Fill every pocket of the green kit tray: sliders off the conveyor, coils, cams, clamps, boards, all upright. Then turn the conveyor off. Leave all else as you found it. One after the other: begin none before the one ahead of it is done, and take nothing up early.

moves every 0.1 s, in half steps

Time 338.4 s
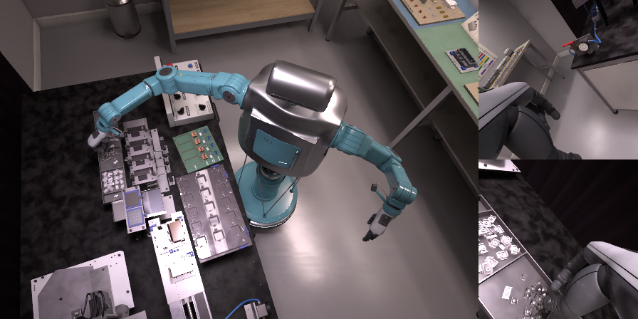C563 R368817422507600503411507455002t515534625i516559625m507544574e440765480 L644799331500600500544500590039t515490624i515416625m506456574e676793406

hold
hold
hold
R497496503499494501500
R494492508497490503500
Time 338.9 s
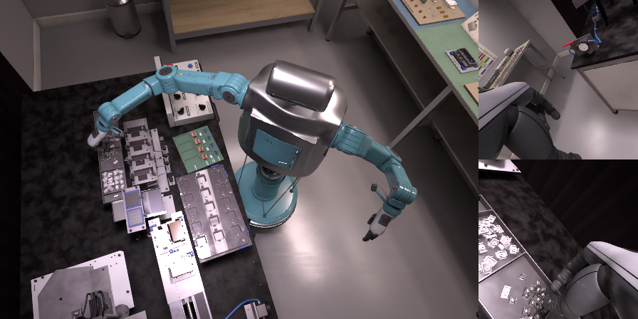C563 R367816422506600503412506453002t515534625i516559625m507544574e440764480 L644799331500600500544500590039t515490624i515416625m506456574e676793406

R491486514498484504500
R488484517497478506500
R485482519497476506500
R485482519497478506500
R488486514496482504500
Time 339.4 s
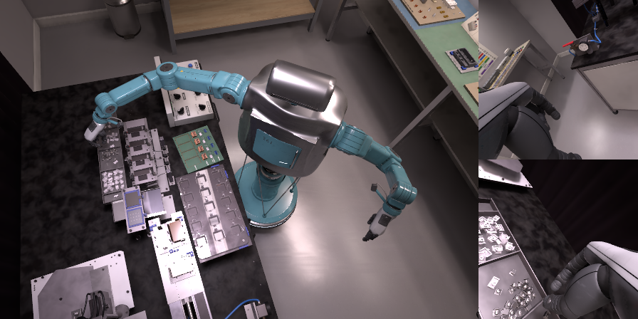C563 R364811427500600501422501437002t515534625i516559625m507544574e441762483 L644799331500600500544500590039t515490624i515416625m506456574e676793406

R493490510497486503500
hold
R499498501
hold
hold
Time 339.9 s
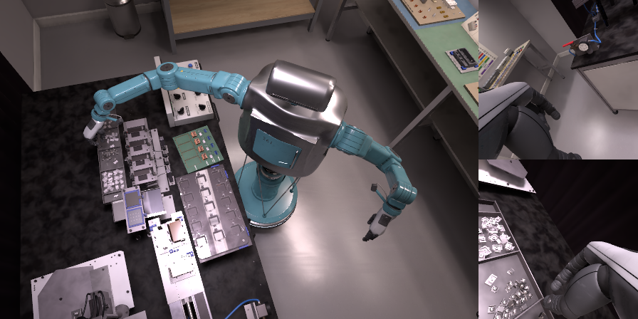C563 R363810427500600500425499434002t515534625i516559625m507544574e441762483 L644799331500600500544500590039t515490624i515416625m506456574e676793406

R501502499500506500500
R503502497500514500500
R504502496501524499500e498484507
R504502493501530499500
R507504493501534499500
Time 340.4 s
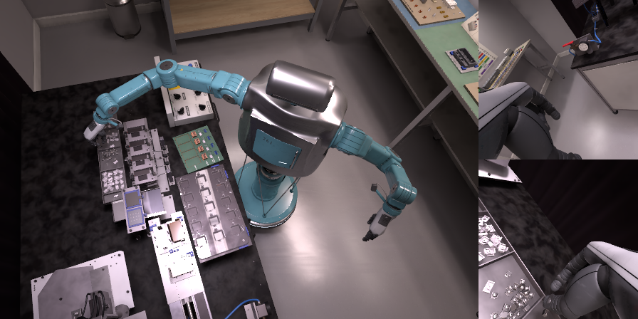C563 R364811426500600500414501449002t515534625i516559625m507544574e441760484 L644799331500600500544500590039t515490624i515416625m506456574e676793406

R507504493500538500500
R507506493501538499500
R506506492500538497500
R506504492499540499500
R507504493499540499500
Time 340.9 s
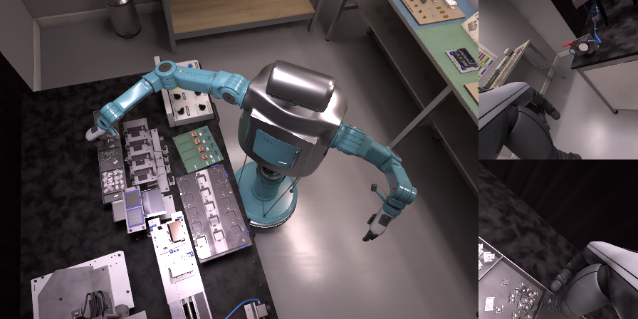C563 R366812425502600500402502479002t515534625i516559625m507544574e440760482 L644799331500600500544500590039t515490624i515416625m506456574e676793406

R507506493501538499500
R507506493501538499500
R507506493500538497500
R507504493500538497500
R507504493500538500500
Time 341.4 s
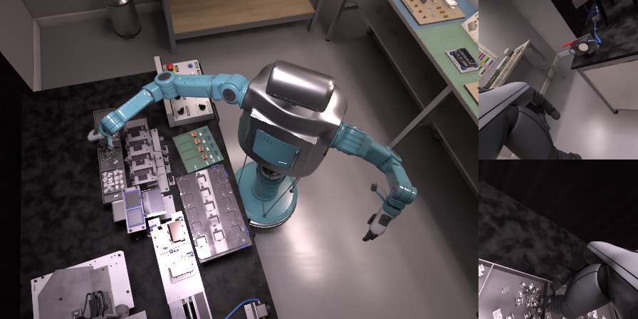C563 R368814423504600499402504519002t515534625i516559625m507544574e439767475 L644799331500600500544500590039t515490624i515416625m506456574e676793406

R507506493500538500500
R507506493500538497500
R507506493500538497500
R507504493500538500500
R507504493500538500500
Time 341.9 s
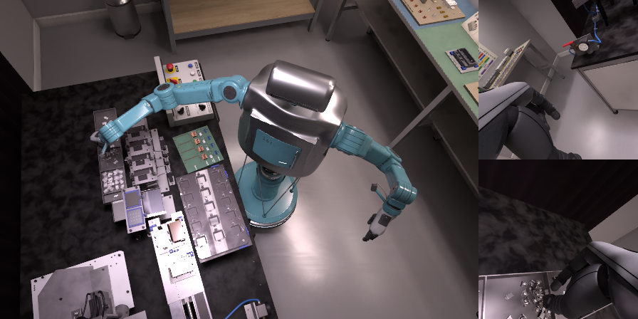C563 R370815421504600497415505552002t515534625i516559625m507544574e439772464 L644799331500600500544500590039t515490624i515416625m506456574e676793406

R507506493500538497500
R507506493500538497500
R507506493500536500500
R507504496500532500500
R506504497499526499500
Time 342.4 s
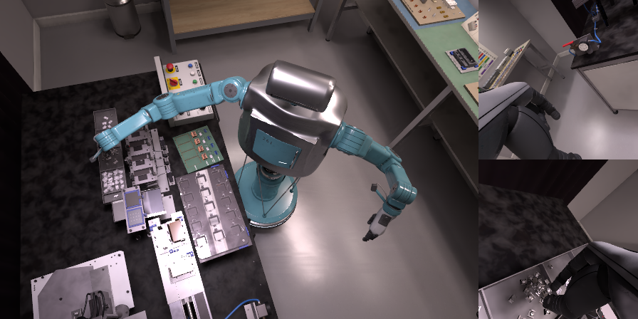C563 R372816420504600495436507576002t515534625i516559625m507544574e440774453 L644799331500600500544500590039t515490624i515416625m506456574e676793406

R503502497500518500500
R503502497500510500500
hold
hold
hold
R492510494
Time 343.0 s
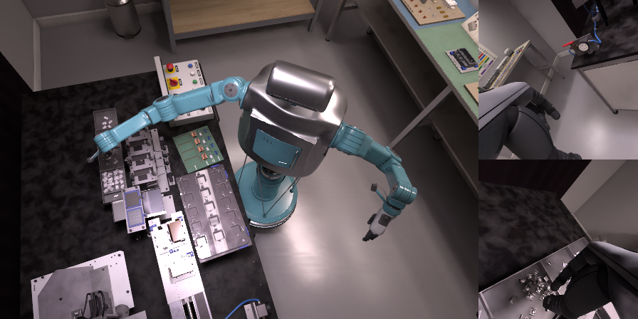C563 R372817419504600494441507580002t515534625i516559625m507544574e440774450 L644799331500600500544500590039t515490624i515416625m506456574e676793406

R486520488
R485530484
R485534487
R489532491
R494526497501498501500
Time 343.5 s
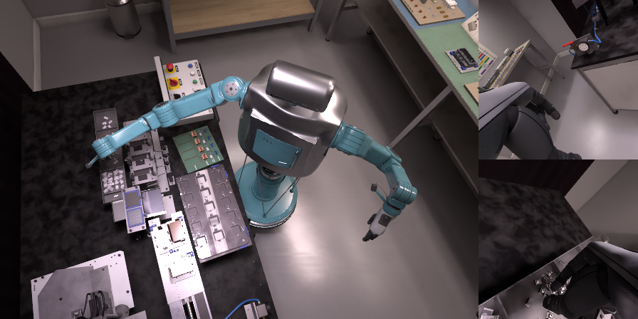C563 R369824416505600494441507580002t515534625i516559625m507544574e441774442 L644799331500600500544500590039t515490624i515416625m506456574e676793406

R497518500
R500516500500500500500
R500512500
R499508499
hold
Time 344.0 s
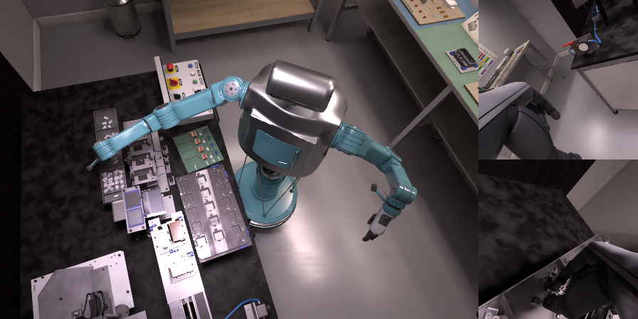C563 R368828416504600494441507580002t515534625i516559625m507544574e441775441 L644799331500600500544500590039t515490624i515416625m506456574e676793406

R501502499i500500501
R504502496
R507504490
R512504483
R516504479
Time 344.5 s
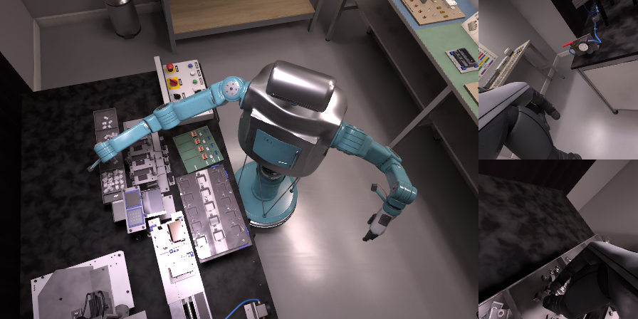C563 R369827415504600494441507580002t515534625i516559626m507544574e442775440 L644799331500600500544500590039t515490624i515416625m506456574e676793406

R518504478
R515504478
R513502479i500500499
R510502485
hold
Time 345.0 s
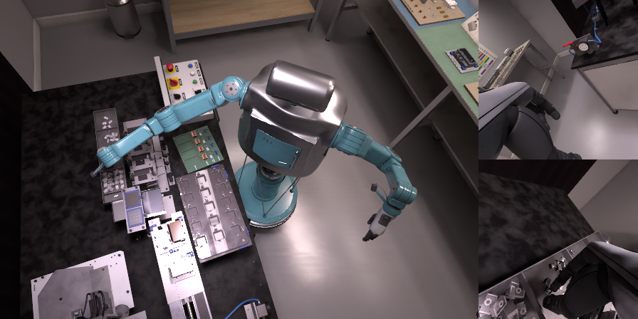C563 R373828409504600495441507580002t515534625i516558625m507544574e443777439 L644799331500600500544500590039t515490624i515416625m506456574e676793406

hold
R499496501
R499490501
R499480501
R500474500
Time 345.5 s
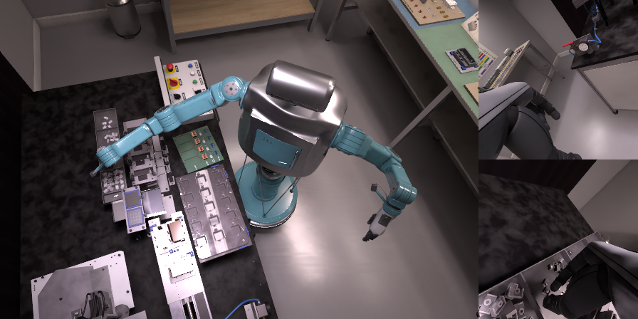C563 R373826409504600495441507580002t515534625i516558625m507544574e442776439 L644799331500600500544500590039t515490624i515416625m506456574e676793406

R500470500500494500500
R499472501500486500500
R497476506501476501500
R497480508501468501500e493498548
R495484510500462500500e491494555
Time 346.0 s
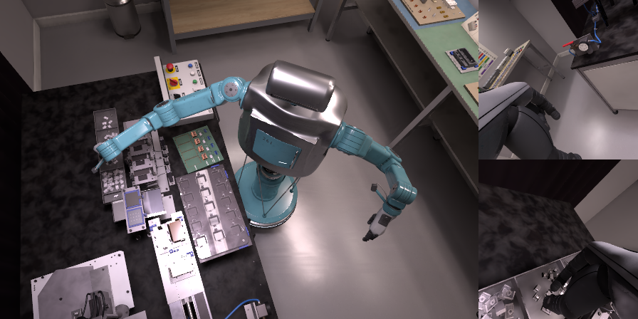C563 R373819410504600496428506569002t515534625i516559625m507544574e441775446 L644799331500600500544500590039t515490624i515416625m506456574e676793406

R494484511500462500500
R493484512501462501500
R491484514501462501500
R492486515500462500500
R492488515500462500500
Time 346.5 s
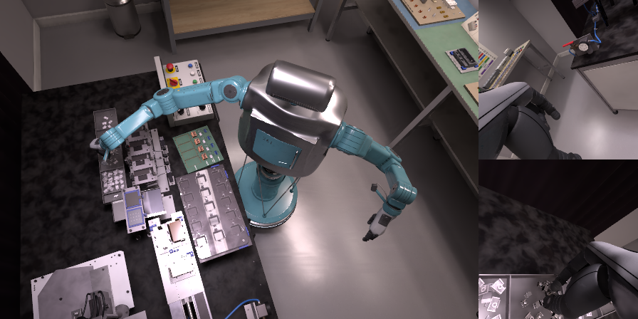C563 R371815413504600499408505540002t515534625i516559625m507544574e439773460 L644799331500600500544500590039t515490624i515416625m506456574e676793406

R491488514500462500500
R490488515499462501500
R491488517499462501500
R491488517500462503500
R491490517500462503500
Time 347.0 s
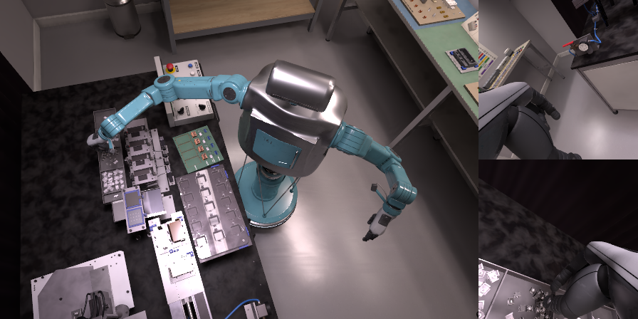C563 R368812418503600500400503505002t515534625i516559625m507544574e439767472 L644799331500600500544501590039t515490624i515416625m506456574e676793406

R491490517500462500500
R491492520500462500500
R491492520499462501500
R491492520499462501500
R490494518500462500500
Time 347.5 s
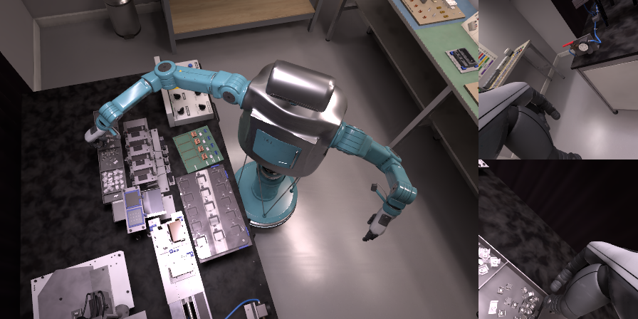C563 R366809423501600501405502470002t515534625i516559625m507544574e440758482 L644799331500600500544501590039t515490624i515416625m506456574e676793406

R490496518499462501500
R490498518499464501500
R491502517499466501500
R493508512499468501500
R495510510500474500500
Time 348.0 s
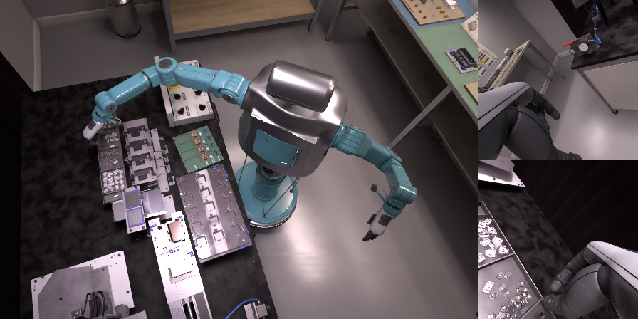C563 R363809427500600500420500441002t515534625i516559625m507544574e440757484 L644799331500600500544500590039t515490624i515416625m506456574e676793406

R498510504500482500500
R500504503500490500500
hold
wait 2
Rt500499500i500503501
Rt500489502i499514503
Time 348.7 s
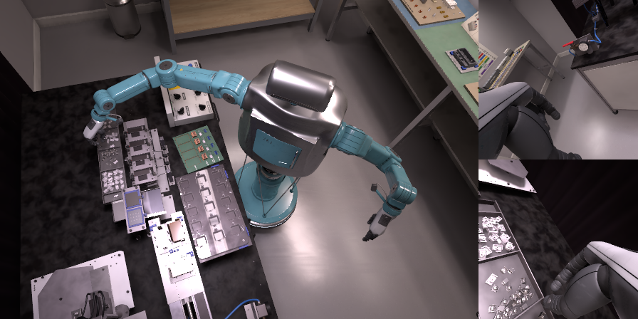C563 R363810427500600500425500434002t515534625i516559625m507544574e440759483 L644799331500600500544500590039t515490624i515416625m506456574e676793406

Rt499473502i498530502
Rt500462500i499537499
Rt500464497i500532496
hold
Ri501508498
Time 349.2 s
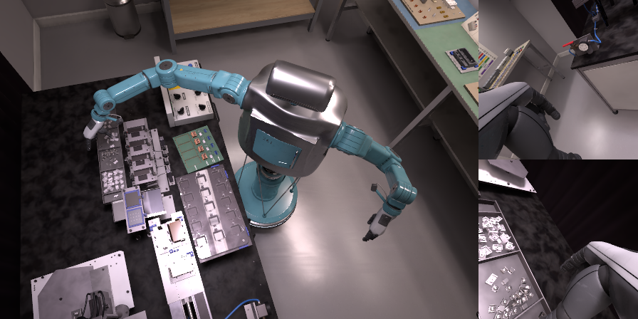C563 R363810427500600500425500434067t515492624i515603624m507544574e440759483 L644799331500600500544500590039t515490624i515416625m506456574e676793406

hold
hold
hold
hold
R505512485500502500500t500504501i500499500
R511524471500504500500t500513502i500494502
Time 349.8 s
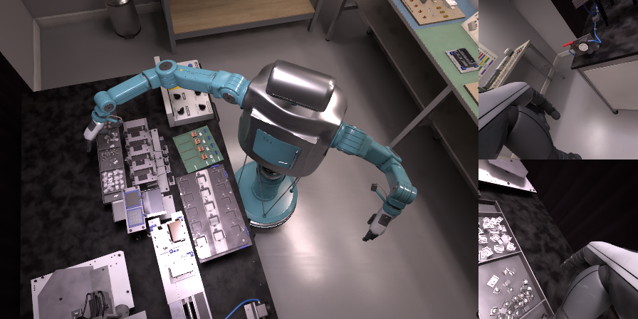C563 R364812425500600500424500435068t515490623i515602625m507544574e440759483 L644799331500600500544500590039t515490624i515416625m506456574e676793406

R516536455500508500500t501516500i500489501
R520542448500510500500t501515495i500490500
R519538450500508500500t500512489i500491497
R514528462500506500500t501511484i500491489
R508516479t500510487i500488482
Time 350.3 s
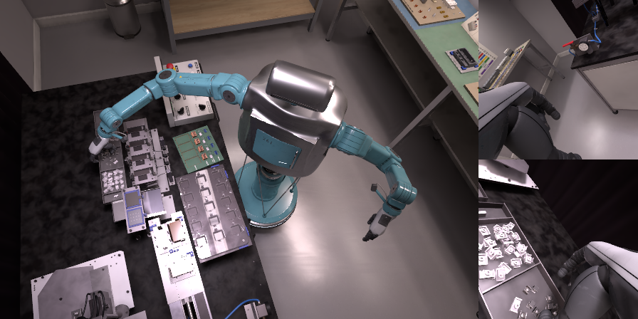C563 R368821414501600500420501440036t516513611i515584619m507544574e440767478 L644799331500600500544500590039t515490624i515416625m506456574e676793406

Rt501512492i501490485
Rt500510497i501491492
Rt501511499i501490498
Rt501508500i501488500
Ri501488500
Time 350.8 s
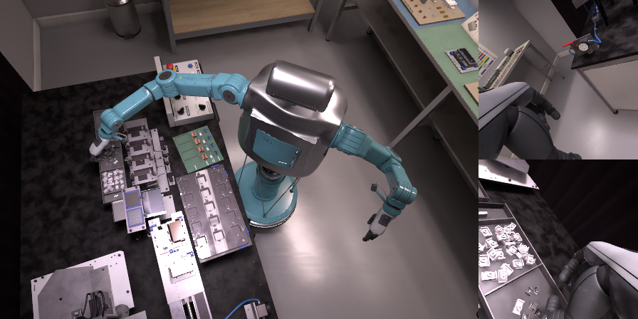C563 R368821414500600500420500440012t517528606i517566608m507544574e440768477 L644799331500600500544500590039t515490624i515416625m506456574e676793406

Ri501495500
Rt500504500i500496500
Rt499497499i500497499
Rt500503497i502490496m500500498
Rt500501500i500499500m499500500
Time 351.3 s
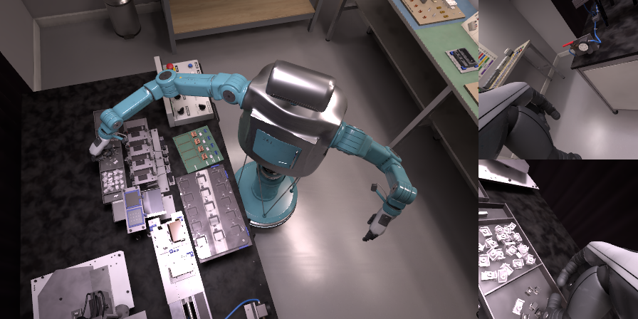C563 R368821414500600500420500440004t517531605i519557606m507544573e440768477 L644799331500600500544500590039t515490624i515416625m506456574e676793406

hold
Ri499502502m500500501
Rt501506497i501494497m500500498
Rt501501500i500501500m500499500
Rt500500501m500500501
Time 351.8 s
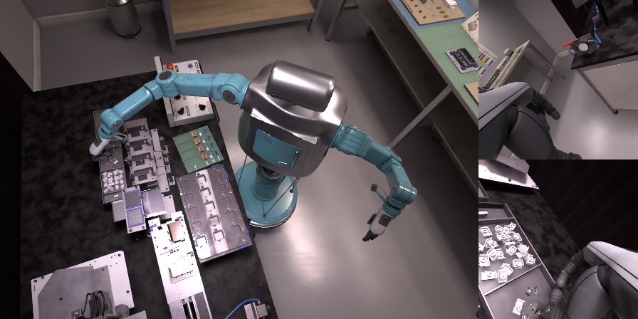C563 R368821414500600500420500440000t518535605i519557606m506543573e440768477 L644799331500600500544500590039t515490624i515416625m506456574e676793406

Ri499504502
hold
hold
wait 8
R509518489500502503500
R515534478500506503500
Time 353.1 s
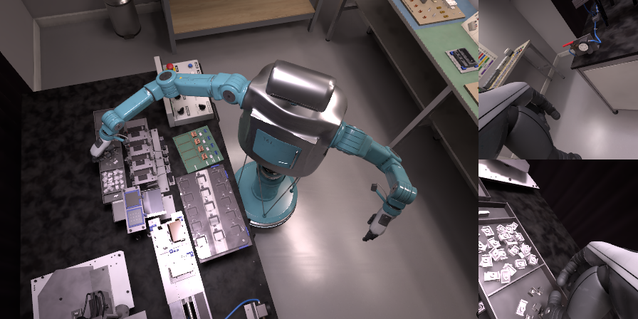C563 R370824412499600500419500441003t518534606i518560608m506544574e441768477 L644799331500600500544500590039t515490624i515416625m506456574e676793406

R515542478
R509538486500504500500
R504532496
R501520499
R500512500
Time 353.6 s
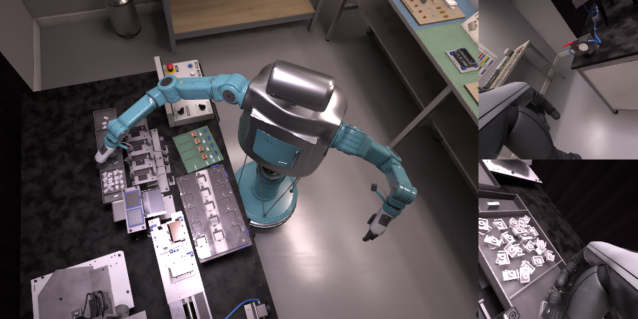C563 R371832410500600500418500443003t518534606i518560608m506544574e442774475 L644799331500600500544500590039t515490624i515416625m506456574e676793406

R500508500
hold
hold
Rt500503500i500497500
Rt500505500i501495500
hold
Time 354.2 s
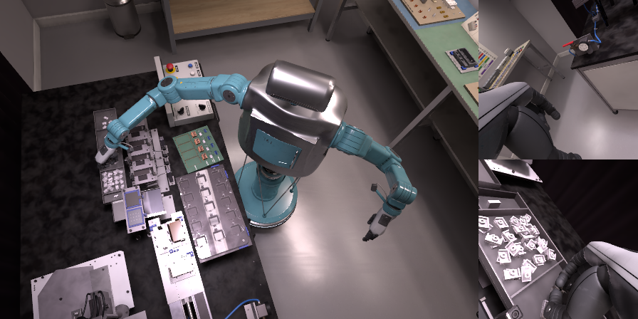C563 R371833410499600500418500443000t518536607i519557608m506544574e442774474 L644799331500600500544500590039t515490624i515416625m506456574e676793406

Ri501495500
Rt500499499i500498499m500500499
Rt500500498i500498498m500500497
Rt500503498i500497498
Rm500500497
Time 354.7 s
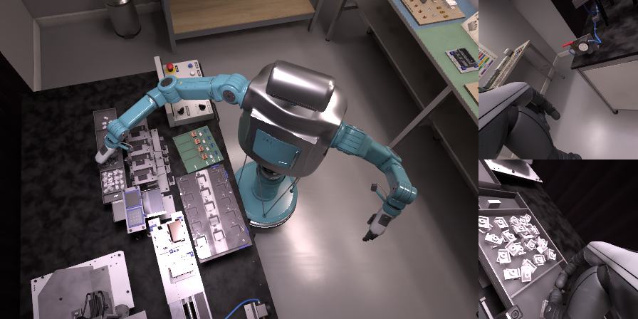C563 R371833410499600500418500443000t517535606i519556608m506544572e442774474 L644799331500600500544500590039t515490624i515416625m506456574e676793406

Rm500500497
Rt501503499m500500497
Rm500500497
hold
R500496500
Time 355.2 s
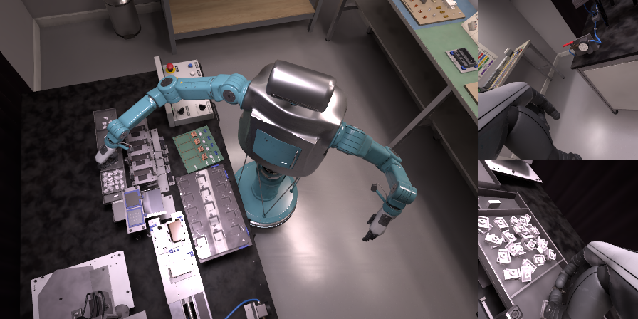C563 R371833410499600500418500443000t518536607i518556608m506544568e442774474 L644799331500600500544500590039t515490624i515416625m506456574e676793406

R500492500
R500484500
R500478500
R499468501
R500460500500498500500
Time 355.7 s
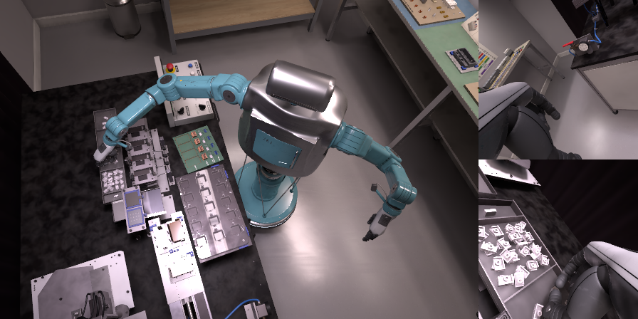C563 R371827410499600500418500443000t518535607i519556608m506544568e441772476 L644799331500600500544500590039t515490624i515416625m506456574e676793406

R504450499500490500500
R514442498500480500500
R534438495500472500500e493442531
R553440492499468499500e497434538
R565454488500468497500e507464537
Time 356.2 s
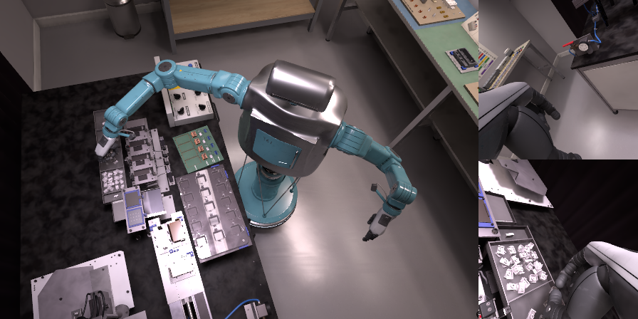C563 R380811409499600500432499426000t518535607i519556608m506544568e440759483 L644799331500600500544500590039t515490624i515416625m506456574e676793406

R573468487500468497500e515516527
R574478491499468499500e522544526
R582484494500466500500e526550525
R592490496501464499500e526544525
R595496499501462499500e528540524
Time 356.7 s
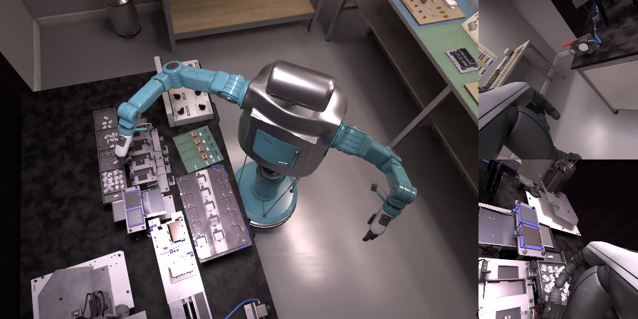C563 R399807406499600500455499410000t518535607i519556608m506544568e446767490 L644799331500600500544501590039t515490624i515416625m506456574e676793406

R596502503500462497500e529538525
R597506507499462499500e532536525
R596512512500462497500
R594516516500462497500
R593522523501462499500
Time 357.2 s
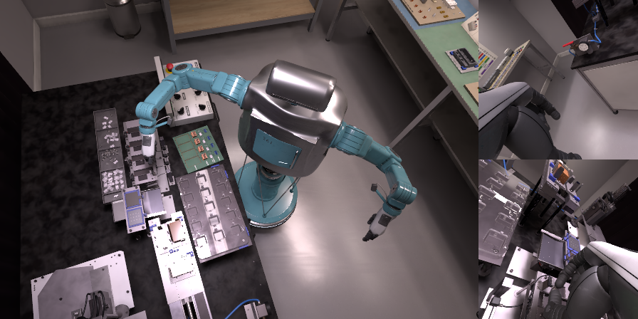C563 R427809409499600500493500400000t518535607i519556608m506544568e454777496 L644799331500600500544500590039t515490624i515416625m506456574e676793406

R591524527500462500500
R588526530499462499500
R585530535500462497500
R582532538501462499500
R581534542501462499500
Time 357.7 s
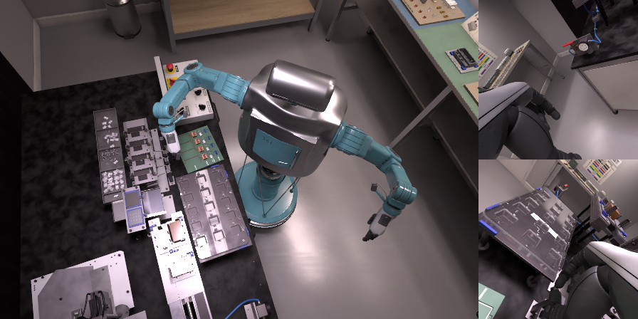C563 R450817419499600499528500404000t518535607i519556608m506544568e466784504 L644799331500600500544500590039t515490624i515416625m506456574e676793406

R576538546501466499500
R575544550501476499500
R576550555500486497500
R575556556
R569562556500498500500
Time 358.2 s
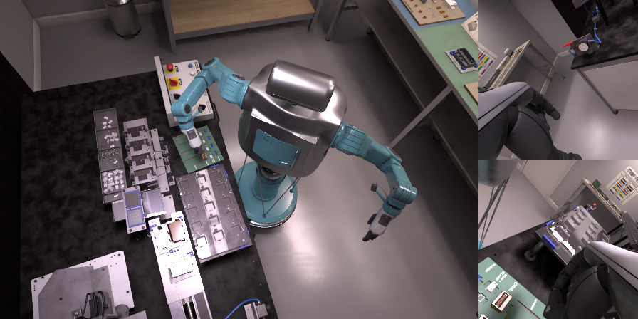C563 R469828431500600499542499409000t518535607i519556608m506544568e487786515 L644799331500600500544500590039t515490624i515416625m506456574e676793406

R562568554
R554574548
R543578540501500499500
R529574528
R515562513
